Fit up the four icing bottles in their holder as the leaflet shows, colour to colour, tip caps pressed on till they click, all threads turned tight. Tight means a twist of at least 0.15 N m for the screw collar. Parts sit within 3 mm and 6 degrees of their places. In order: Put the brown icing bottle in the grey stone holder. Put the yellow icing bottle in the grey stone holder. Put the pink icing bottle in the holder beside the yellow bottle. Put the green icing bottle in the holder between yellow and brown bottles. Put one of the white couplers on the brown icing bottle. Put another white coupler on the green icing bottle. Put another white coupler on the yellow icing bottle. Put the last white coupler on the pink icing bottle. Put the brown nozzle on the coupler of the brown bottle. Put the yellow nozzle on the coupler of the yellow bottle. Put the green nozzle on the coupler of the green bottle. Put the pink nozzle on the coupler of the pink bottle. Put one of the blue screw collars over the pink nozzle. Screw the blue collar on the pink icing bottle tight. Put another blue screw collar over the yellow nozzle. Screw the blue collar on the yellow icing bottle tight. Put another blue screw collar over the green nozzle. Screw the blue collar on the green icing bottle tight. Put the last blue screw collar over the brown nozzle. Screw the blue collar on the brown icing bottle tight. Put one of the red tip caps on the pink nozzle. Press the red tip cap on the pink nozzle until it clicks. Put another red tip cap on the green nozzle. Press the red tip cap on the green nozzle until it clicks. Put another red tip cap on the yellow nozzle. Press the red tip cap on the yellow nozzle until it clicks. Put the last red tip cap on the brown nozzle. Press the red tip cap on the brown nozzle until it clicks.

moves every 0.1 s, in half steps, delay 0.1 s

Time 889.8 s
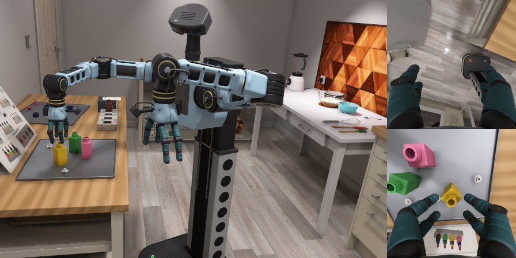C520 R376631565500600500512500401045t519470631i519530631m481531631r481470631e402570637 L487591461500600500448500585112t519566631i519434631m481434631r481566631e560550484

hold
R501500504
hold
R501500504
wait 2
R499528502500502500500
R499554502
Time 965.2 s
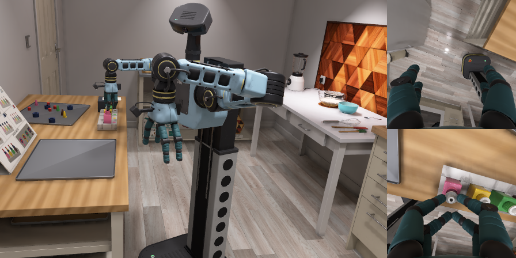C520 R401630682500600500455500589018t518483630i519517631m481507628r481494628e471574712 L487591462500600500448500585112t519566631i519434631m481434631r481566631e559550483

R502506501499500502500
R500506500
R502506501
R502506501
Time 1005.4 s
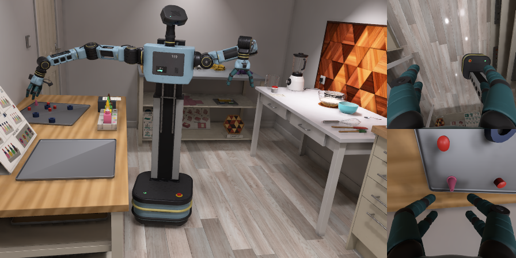C520 R258644764463593496509500400056t518464631i519536631m481536631r481464631e343574802 L573591705500600500400500500112t519566631i519434631m481434631r481566631e592550778

R506552500t500512500i500488500m500488500r500512500
R504550501t500512500i500488500m500488500r500512500
R502536501t500512500i500487500m500488500r500512500
R501524503t500511500i500488500m500488500r500512500
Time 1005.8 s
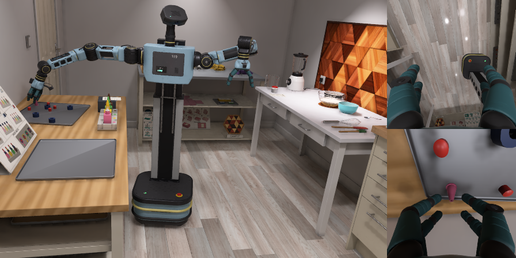C520 R259651764463593496509500400032t518476631i519525631m481525631r481475631e343575800 L573591705500600500400500500112t519566631i519434631m481434631r481566631e592550778

R501512503t500503499i500494499m500495499r500505499
Rt500504500i500495500m500496500r500504500
Rt500503499i500496499m500497499r500503499
Rt500507498i500491497m500492497r500508497
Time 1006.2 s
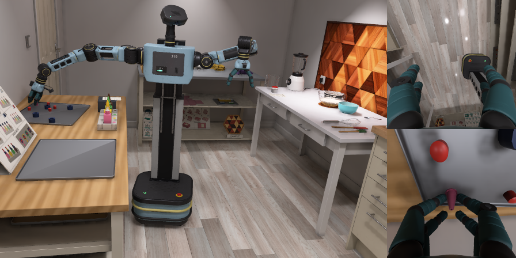C520 R259655764463593496509500400016t518484631i519516631m481515631r481485631e343576799 L573591705500600500400500500112t519566631i519434631m481434631r481566631e592550778

Rt500509496i500486494m500488495r500512495
R504496499m500490496
R518478491500498500500t500509497r500507497
R536456480500496500500
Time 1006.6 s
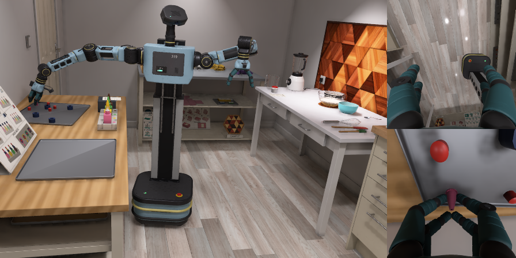C520 R259655764463593496509500400012t518486630i519515631m481507628r481493628e343576799 L573591705500600500400500500112t519566631i519434631m481434631r481566631e592550778

R568446459501492498500
R599448441501486498500
R623456424501482498500e516476549
R636462416501478496500e516480541
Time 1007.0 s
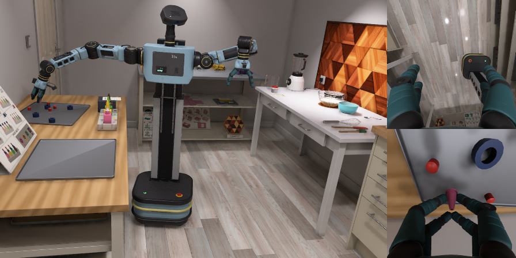C520 R268648758464593495513500401012t518486631i519515631m481506628r481494628e344572806 L573591705500600500400500500112t519566631i519434631m481434631r481566631e592550778

R645464410501476496500e512490529
R646468411501472496500
R647468409501472496500
R647470409499470496500
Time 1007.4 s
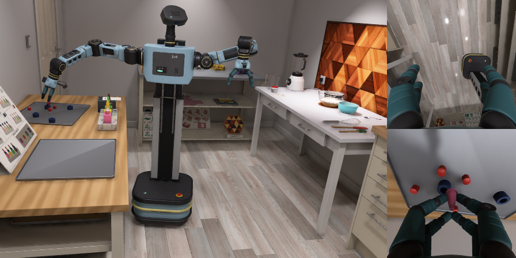C520 R290642744465593492526501403012t518486631i519515631m481506628r481494628e347570812 L573591705500600500400500500112t519566631i519434631m481434631r481566631e592550778

R647470409499470496500
R647470409499468496500
R646470411499468496500e484512457
R646470411499466496500
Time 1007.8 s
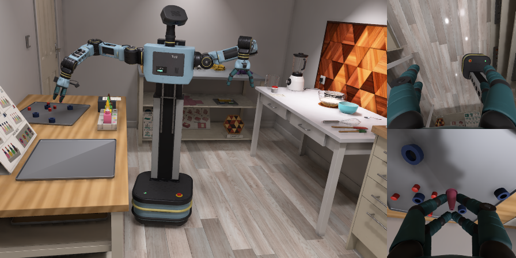C520 R314637728468594486541501409012t518486631i519515631m481506628r481494628e346568809 L573591705500600500400500500112t519566631i519434631m481434631r481566631e592550778

R646470411499466497500
R647468409498466499500
R647468409498468499500
R646468411498470499500
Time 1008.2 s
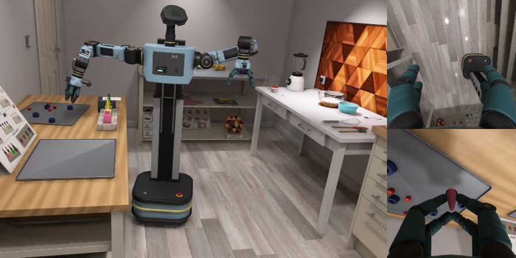C520 R337632713472594480558500418012t518486631i519515631m481506628r481494628e343571799 L573591705500600500400500500112t519566631i519434631m481434631r481566631e592550778

R646470411498470499500
R646470413497472501500
R641470413497472501500
R636470416497476501500
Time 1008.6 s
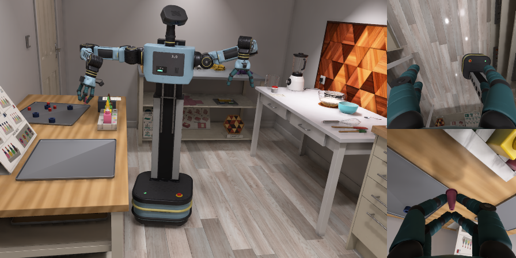C520 R361627698475594475571500429012t518486631i519515631m481506628r481494628e341574780 L573591705500600500400500500112t519566631i519434631m481434631r481566631e592550778

R626474423497478501500e537512373
R612480433497482501500e539506391
R594486444497486501500
R575494457498490499500
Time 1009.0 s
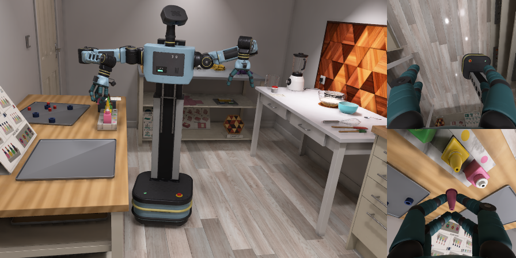C520 R383623684477593472579501439012t518486631i519515631m481506628r481494628e347576759 L574591705500600500400500500112t519566631i519434631m481434631r481566631e592551778

R554504469498492499500
R533512481
R516512490
hold
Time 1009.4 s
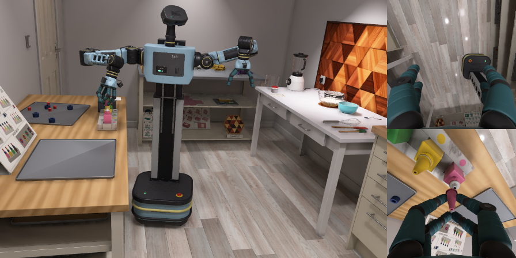C520 R393623678478593470582501443012t518486631i519515631m481506628r481494628e352577749 L574591705500600500400500500112t519566631i519434631m481434631r481566631e592551778

hold
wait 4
R499500504
R497500503
hold
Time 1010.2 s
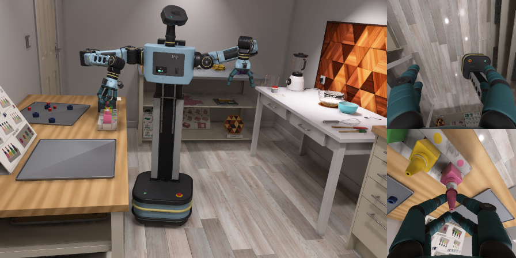C520 R394624677479593470582500443012t518486631i519515631m481506628r481494628e352577748 L574591705500600500400500500112t519566631i519434631m481434631r481566631e592551778

hold
hold
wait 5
R499504502
R501508503
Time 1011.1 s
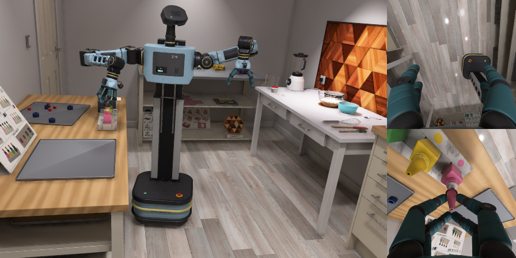C520 R394624677479593470582500443012t518486631i519515631m481506628r481494628e352577748 L574591705500600500400500500112t519566631i519434631m481434631r481566631e592551778

R501514503
R499516502499500497500
R499516502
R497514501
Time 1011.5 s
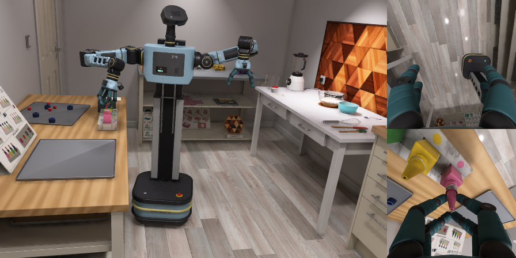C520 R394626677479593470582500443012t518486631i519515631m481506628r481494628e352578748 L574591705500600500400500500112t519566631i519434631m481434631r481566631e592551778

R499512502500500500500
R499510502
hold
hold
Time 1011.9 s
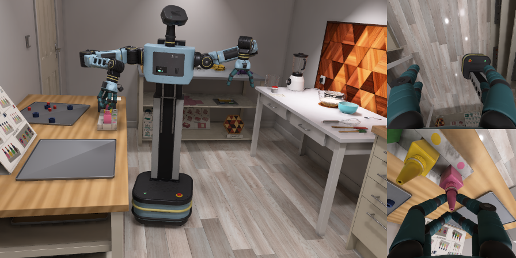C520 R394628677479593470582500443012t518486631i519515631m481506628r481494628e352579749 L574591705500600500400500500112t519566631i519434631m481434631r481566631e592551778

hold
R499498502t500506498i500489496m500497499r500503499
R499496502t500502500i500496499m500499500r500501500
Rt500499500i500501500m500501500r500499500
R499496502t500497500i500503500m500503500r500497500
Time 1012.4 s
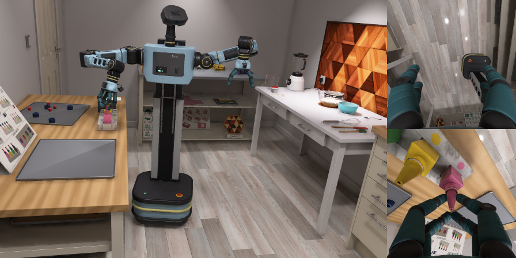C520 R394628677479593470582500443014t518485631i519515631m481507628r481493628e352579749 L574591705500600500400500500112t519566631i519434631m481434631r481566631e592551778

R499490502t500495500i500505500m500505500r500495500
R497478503t500483499i500517499m500519502r500481502
R491452510t500481500i500518500m500524503r500476503
R480432523502498501500t500486500m500521503r500479503
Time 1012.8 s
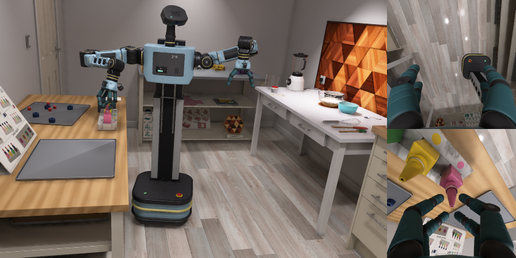C520 R394626677479593470582500443033t518475631i519524631m481516629r481483629e352579749 L574591705500600500400500500112t519566631i519434631m481434631r481566631e592551778

R450434551506494500500i500507500m500514501r500486501
R421456584511488499500
R394482607513484498500
R384504618516480497500
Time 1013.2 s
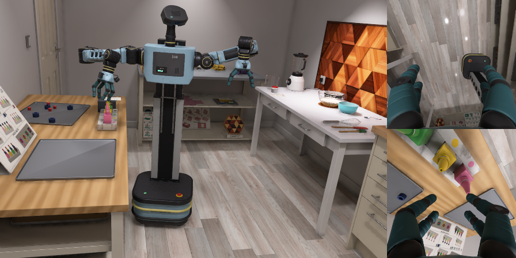C520 R386617685481594472584501446053t518465631i519534631m481534631r481466631e348575756 L574591705500600500400500500112t519566631i519434631m481434631r481566631e592551778

R384522620518478495500
R386536619520476496500
R389546616521476494500
R389552616521476494500e510488638
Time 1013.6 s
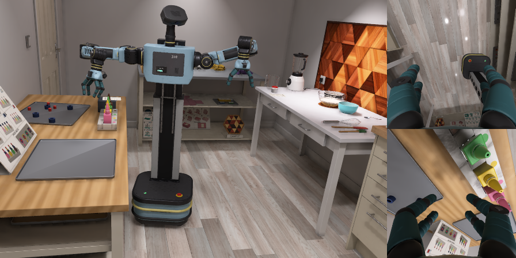C520 R367621705486597478591503458053t518465631i519535631m481535631r481465631e341573782 L573591705500600500400500500112t519566631i519434631m481434631r481566631e592551778

R389554616521476494500
R389554616519476493500
R389554616519476493500
R390554614517476493500
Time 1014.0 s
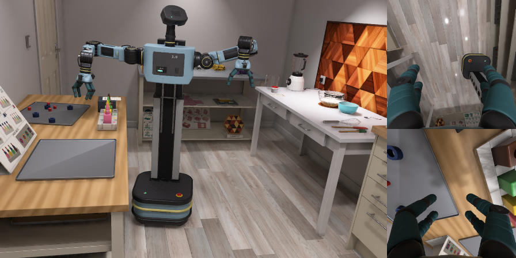C520 R349630723493599487596504472053t518465631i519535631m481535631r481465631e344571804 L573591705500600500400500500112t519566631i519434631m481434631r481566631e592551778

R393552611516478495500e528492564
R399550606514480494500e524496550
R410546597512482495500e521498540
R420542586509486497500e515498526
